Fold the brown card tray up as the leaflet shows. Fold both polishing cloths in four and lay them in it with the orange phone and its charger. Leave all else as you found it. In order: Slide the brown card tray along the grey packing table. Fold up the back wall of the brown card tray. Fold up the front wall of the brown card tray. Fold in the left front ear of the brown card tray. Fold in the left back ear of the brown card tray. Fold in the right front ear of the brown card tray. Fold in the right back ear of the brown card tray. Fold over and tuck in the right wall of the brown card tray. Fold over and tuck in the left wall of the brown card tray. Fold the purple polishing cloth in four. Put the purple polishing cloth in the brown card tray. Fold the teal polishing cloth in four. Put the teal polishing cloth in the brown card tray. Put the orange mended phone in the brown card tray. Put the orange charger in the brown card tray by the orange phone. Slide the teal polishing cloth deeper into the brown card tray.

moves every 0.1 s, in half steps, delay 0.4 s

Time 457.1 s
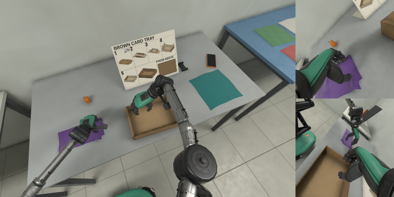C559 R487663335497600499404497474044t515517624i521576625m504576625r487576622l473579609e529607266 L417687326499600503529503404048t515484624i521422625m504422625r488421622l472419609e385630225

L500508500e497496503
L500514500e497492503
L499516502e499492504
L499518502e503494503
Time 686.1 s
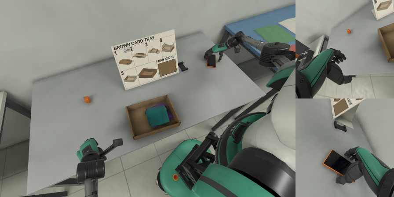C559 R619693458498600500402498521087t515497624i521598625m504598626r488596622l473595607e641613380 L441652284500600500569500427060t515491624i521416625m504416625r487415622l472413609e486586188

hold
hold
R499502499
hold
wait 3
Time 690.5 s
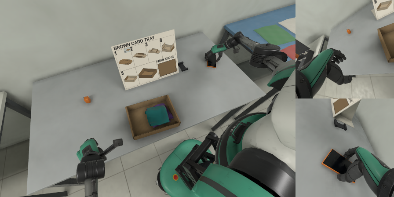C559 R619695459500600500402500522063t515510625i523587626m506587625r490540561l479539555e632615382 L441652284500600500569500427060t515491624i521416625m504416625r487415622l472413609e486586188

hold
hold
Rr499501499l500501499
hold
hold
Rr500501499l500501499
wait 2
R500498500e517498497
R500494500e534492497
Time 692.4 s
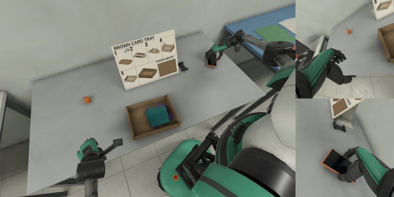C559 R619691458499600500402499522063t516510625i523587626m507587625r490542556l478542551e644611380 L441652284500600500569500427060t515491624i521416625m504416625r487415622l472413609e486586188

hold
R491496486
R484494468500496500500
R481490456
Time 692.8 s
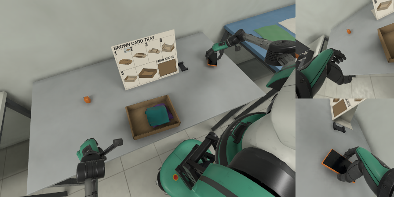C559 R619690458499600500402499522063t516510625i523587626m507587625r490542556l478542551e646610379 L441652284500600500569500427060t515491624i521416625m504416625r487415622l472413609e486586188

R481490456499496501500t500526496r500501500
R481492456499496501500
R480494455500494500500
R480492458
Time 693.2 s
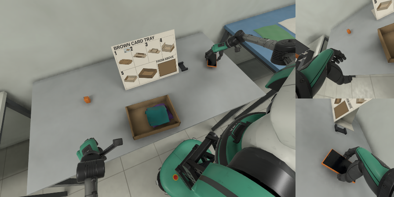C559 R616689453500600500402499520063t516510625i523588626m507587625r490542556l478542551e654606377 L441652284500600500569500427060t515491624i521416625m504416625r487415622l472413609e486586188

R480492458499496501500
R481492456499496501500
R481492456500496500500
R480492458500496500500
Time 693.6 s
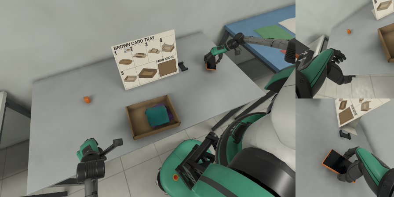C559 R612688444500600500401499517063t515510625i523587626m507587625r490543556l478542551e661600374 L441652284500600500569500427060t515491624i521416625m504416625r487415622l472413609e486586188

R480492458500494500500
R481492456
R482492458500496500500
R480492458499496501500t502526496m499486498
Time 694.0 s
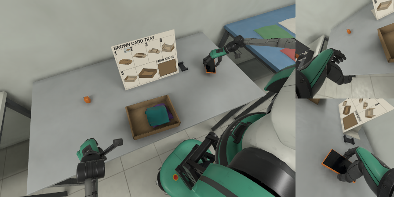C559 R608686435499600500401499514063t515510625i523587626m507587625r490543556l478542551e666596371 L441652284500600500569500427060t515491624i521416625m504416625r487415622l472413609e486586188

R480492458499494501500
R472490454499494501500
R465490452500494500500
R460488450500492500500
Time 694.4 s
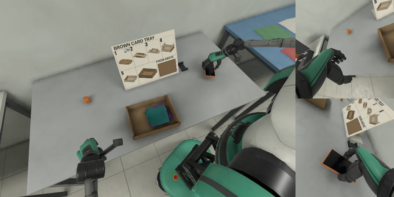C559 R604685427499600500401499511063t515510625i523587626m507587625r490543556l478542551e668592369 L441652284500600500569500427060t515491624i521416625m504416625r487415622l472413609e486586188

R460486450500492500500
R460486450500494500500
R461488448500494500500
R461488448499492499500
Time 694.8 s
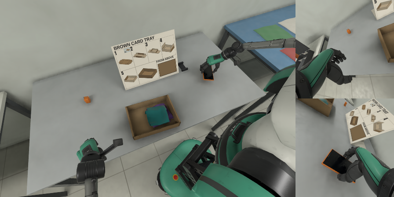C559 R598683417499600500400499507063t515510625i523588626m506587625r490543556l478542551e670589368 L441652284500600500569500427060t515491624i521416625m504416625r487415622l472413609e486586188

R460488450497492500500
R460488450499494501500
R461488448500494500500
R461488448500494500500
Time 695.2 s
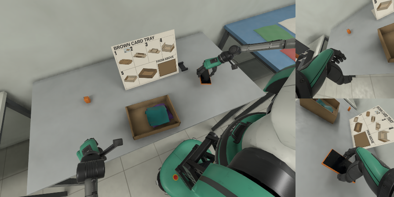C559 R589681407499600500400499502063t515510625i523588626m506587625r490543556l478542551e670587367 L441652284500600500569500427060t515491624i521416625m504416625r487415622l472413609e486586188

R458488448500492500500
R460488450500492500500
R460488450500492500500
R460488450500494500500
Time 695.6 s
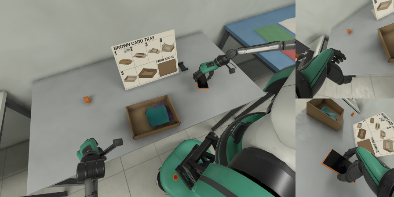C559 R581679396499600500400499497063t515510625i523588626m506587625r490543556l478542551e670588368 L441652284500600500569500427060t515491624i521416625m504416625r487415622l472413609e486586188

R460488447500494500500
R460486447499494501500
R460486450499492501500
R460488450500492500500
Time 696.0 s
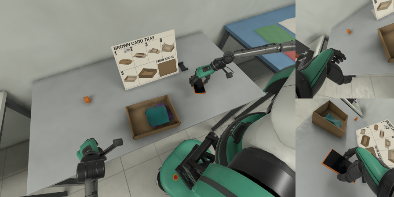C559 R573677386499600500400499492063t515510625i523588626m506587625r490543556l478542551e669590369 L441652284500600500569500427060t515491624i521416625m504416625r487415622l472413609e486586188

R458490451500494500500
R454492458500496500500
R446494467500496500500e464538520
R442496471500496500500
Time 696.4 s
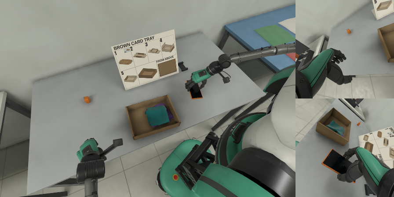C559 R565674376499600499401499487063t515510625i523588626m506587625r490543556l478542551e666595371 L441652284500600500569500427060t515491624i521416625m504416625r487415622l472413609e486586188

R439498474500496500500
R440500473500496500500
R440498473501496501500
R442496471501496501500
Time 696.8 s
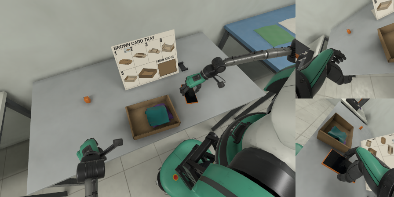C559 R554673368499600499401499484063t515510625i523588626m506587625r490543556l478542551e659603375 L441652284500600500569500427060t515491624i521416625m504416625r487415622l472413609e486586188

R443498472500496500500
R442498471
R442498474500496500500
R440496473
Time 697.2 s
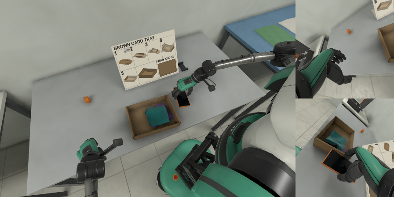C559 R542673363499600500402499481063t515510625i523588626m506587625r490543556l478542551e648612378 L441652284500600500569500427060t515491624i521416625m504416625r487415622l472413609e486586188

R440496473501496501500
R442498471501496501500
R443498472e439516499
R442496474499496501500
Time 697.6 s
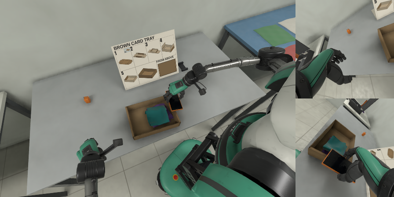C559 R528673357500600499402500479063t515510625i523588626m506587625r490543556l478542551e636619379 L441652284500600500569500427060t515491624i521416625m504416625r487415622l472413609e486586188

R440496473
R442498471500496500500
R442498471501496501500
R442496474501496501500
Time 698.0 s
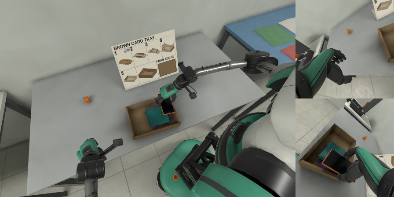C559 R516673351499600499403499476063t515510625i523588626m506587625r490543556l478542551e623623379 L441652284500600500569500427060t515491624i521416625m504416625r487415622l472413609e486586188

R442496474
R440496473500498500500
R443498472501496501500
R452504478
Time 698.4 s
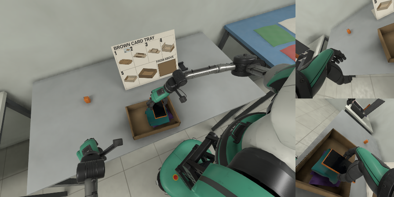C559 R504673346500600499404499473063t515510625i523588626m506587625r490543556l478542551e610626377 L441652284500600500569500427060t515491624i521416625m504416625r487415622l472413609e486586188

R462510485
R465512491
R467512491t500526496
R467512491499500501500
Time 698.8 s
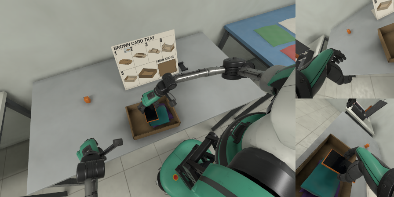C559 R494673341500600500404500471063t515510625i523588626m506587625r490543556l478542551e598627373 L441652284500600500569500427060t515491624i521416625m504416625r487415622l472413609e486586188

R469512489
R479514493
R491518497
R500522500
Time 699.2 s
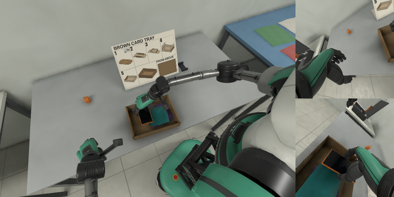C559 R486676339499600499404499471063t514510625i523588626m506587625r490543556l478542551e591628369 L441652284500600500569500427060t515491624i521416625m504416625r487415622l472413609e486586188

R501520501
R500518500
R499520499
R499522499
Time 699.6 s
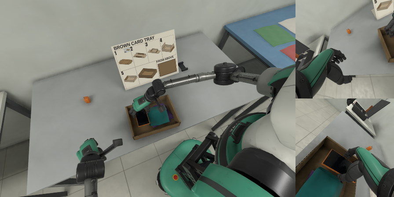C559 R484680339499600499404499471063t514510625i523588626m506587625r490543556l478542551e589629367 L441652284500600500569500427060t515491624i521416625m504416625r487415622l472413609e486586188

R500518500
R500510500
hold
hold
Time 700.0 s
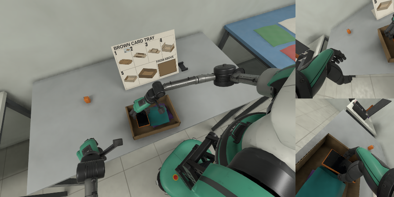C559 R484684338499600499404499472063t514510625i523588626m506587625r490543556l478542551e589631366 L441652284500600500569500427060t515491624i521416625m504416625r487415622l472413609e486586188

Rt502526496
hold
R500504500
R499510501
R497512500e496498499
R497512500e496498499
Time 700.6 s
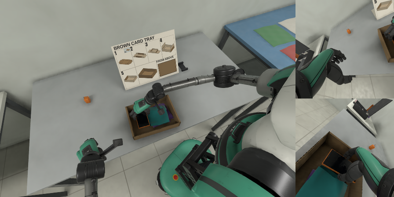C559 R484686338499600499404499471063t514510625i523588626m506587625r490543556l478542551e589631365 L441652284500600500569500427060t515491624i521416625m504416625r487415622l472413609e486586188

R497512500e496500499
R500512500
R500508500t502528495
R500508500
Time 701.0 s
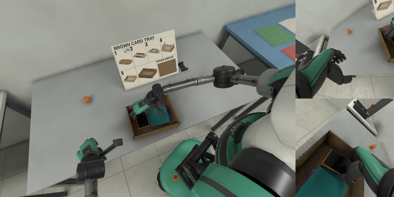C559 R483688339499600499404499471063t514510625i523588626m506587625r490543556l478542551e588631365 L441652284500600500569500427060t515491624i521416625m504416625r487415622l472413609e486586188

R500508500
R500508500
R500506500i500487499m500485497
R501506499
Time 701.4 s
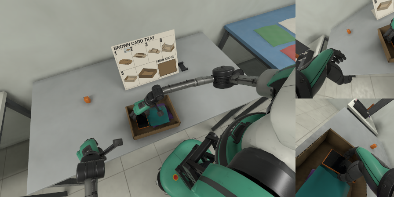C559 R483691339499600499404499472063t515510625i523588626m506588625r490543556l478542551e588632364 L441652284500600500569500427060t515491624i521416625m504416625r487415622l472413609e486586188

R501506499
R500508500
hold
hold
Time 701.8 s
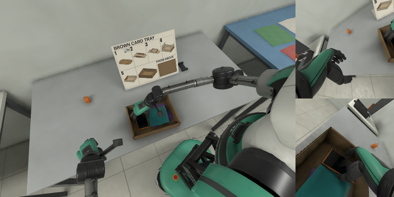C559 R483692339499600499404499472063t515510625i524588626m506587625r490543556l478542551e588632364 L441652284500600500569500427060t515491624i521416625m504416625r487415622l472413609e486586188

Rt502529495i499486499m500484497
hold
R503506500
R504504501t502522497i499489500m499487498r500499502l500499501
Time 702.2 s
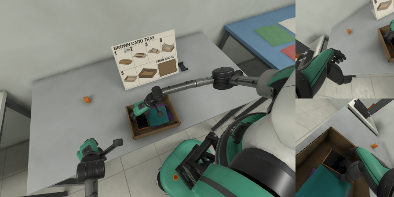C559 R483693338499600499404499471063t515510624i524587625m507587625r490543556l478542551e587632364 L441652283500600500569500427060t515491624i521416625m504416625r487415622l472413609e486586188

R504502501t501507500i500495500m499495500r500497504l501499503
R504500501t501495500i500502500m500502500r500498506l501498507
R504500501t500494500i500502500m500503500l500498504
R506500503t500494500i500503500r500500503l500499502
R506498503t500495500r500500502l500500502
Rt501495500i500501500r500500502
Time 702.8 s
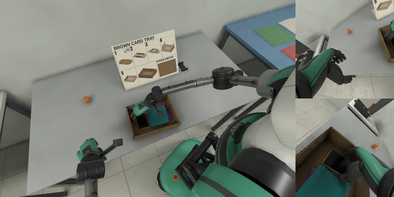C559 R483693338499600499404499471064t515509624i524588625m506587625r490541559l478541553e588632364 L441652284500600500569500427060t515491624i521416625m504416625r487415622l472413609e486586188

R501498501i500499500r500500502
R501494501r500500502l500500501
R501490501
R500486500t500499499
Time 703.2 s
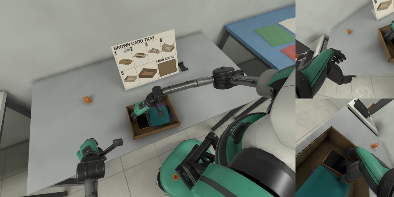C559 R484692339499600499404499471072t515504625i524591625m506590625r490540563l478540557e589633364 L441652284500600500569500427060t515491624i521416625m504416625r487415622l472413609e486586188

R501486499t500501500l501499501
R501486499t499502500
R500486500
hold
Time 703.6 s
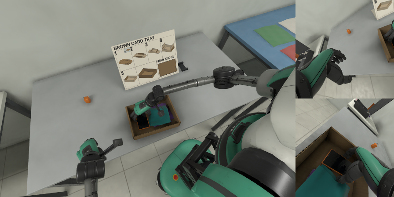C559 R484691339499600499404499472074t516501625i524590625m506590625r490540565l478540559e589632365 L441652284500600500569500427060t515491624i521416625m504416625r487415622l472413609e486586188

R500496500t500501500
hold
hold
R503482500
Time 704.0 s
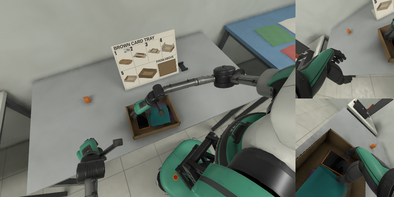C559 R484688339499600499404499472072t515503624i524590625m506590625r490540566l479539560e589632366 L441652284500600500569500427060t515491624i521416625m504416625r487415622l472413609e486586188

R506464500
R507448501
R509444503
R506446503
R509454503
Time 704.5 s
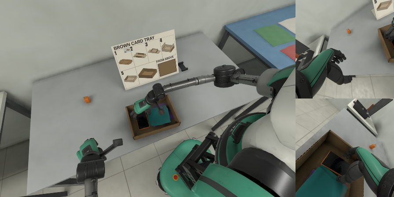C559 R484685339499600499404499472072t515504624i524590625m506590625r490540566l479539560e590631367 L441652284500600500569500427060t515491624i521416625m504416625r487415622l472413609e486586188

R523470514501504499500
R539480526500508500500
R551486536499512499500
R560488542499514499500e561490529
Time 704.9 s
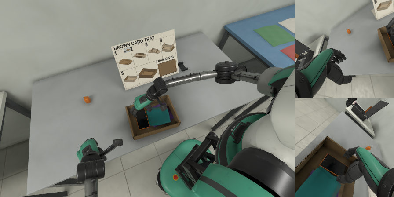C559 R486675339499600499404499472072t515504624i524590625m506590625r490540566l479539560e591628369 L441652284500600500569500427060t515491624i521416625m504416625r487415622l472413609e486586188

R569486547500516500500
R574484550500516500500
R580482553500518497500
R583482555500518497500
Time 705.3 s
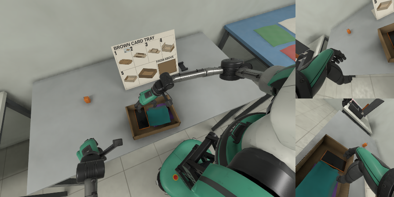C559 R497671347499600500402499480072t515504624i524590625m506590625r490540566l479539560e601627374 L441652284500600500569500427060t515491624i521416625m504416625r487415622l472413609e486586188

R586480561499520499500
R590480562499520499500
R591478564501520499500
R593478562501520499500
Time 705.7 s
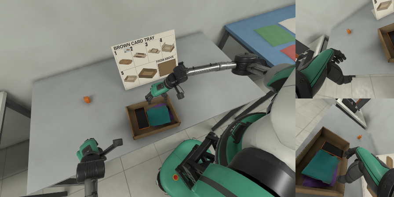C559 R511668357499600500400499491072t515504624i524590625m506590625r490540566l479539560e618623379 L441652284500600500569500427060t515491624i521416625m504416625r487415622l472413609e486586188

R590480562499520499500
R590480562499520499500
R589480561499520499500
R586480558499520499500
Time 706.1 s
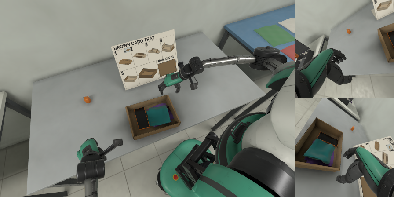C559 R530663369499600500400499506072t515504624i524590625m506590625r490540566l479539560e639616380 L441652284500600500569500427060t515491624i521416625m504416625r487415622l472413609e486586188

R581482557499518499500
R577482553500516500500
R571482550501516499500
R566484544501514499500
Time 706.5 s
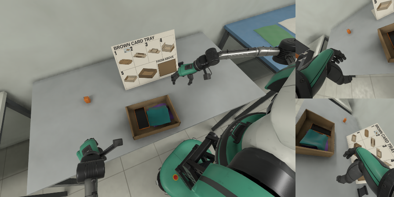C559 R548659382499600500402499520072t515504624i524590625m506590625r490540566l479539560e657603376 L441652284500600500569500427060t515491624i521416625m504416625r487415622l472413609e486586188

R557488539499512499500
R547490532499512499500
R529494519
R510496507
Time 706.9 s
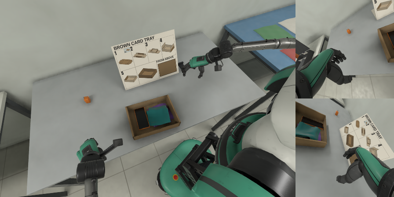C559 R565656393500600500405499531072t515504624i524590625m506590625r490540566l479539560e668589370 L441652284500600500569500427060t515491624i521416625m504416625r487415622l472413609e486586188

hold
hold
B500501499
B501507494
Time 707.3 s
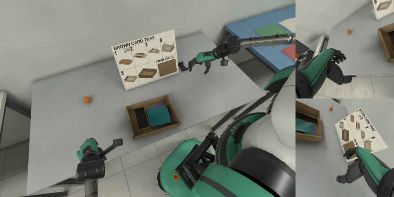C559 R570655396500600500407500536072t515504624i524590625m506590625r490540566l479539560e671584366 L441652284500600500569500427060t515491624i521416625m504416625r487415622l472413609e486586188

B504517484
B506530473
B509541462
B511551454
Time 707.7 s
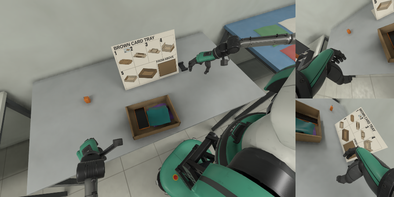C559 R570655396500600499407500536072t515504624i524590625m506590625r490540566l479539560e671584365 L441651284500600500568500427060t515491624i521416625m504416625r487415622l472413609e485586188

B513557447
B513560444
B514560444
B513557447
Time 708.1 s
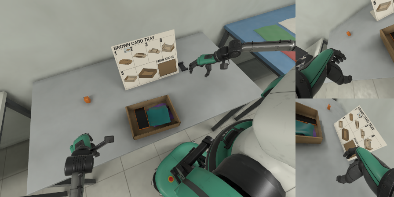C559 R568655388500600500411500545072t515504624i524590625m506590625r490540566l479539560e666584348 L429651290500600500561500421060t515491624i521416625m504416625r487415622l472413609e464586190

B512551452
B510543460
B507532471
B503519482
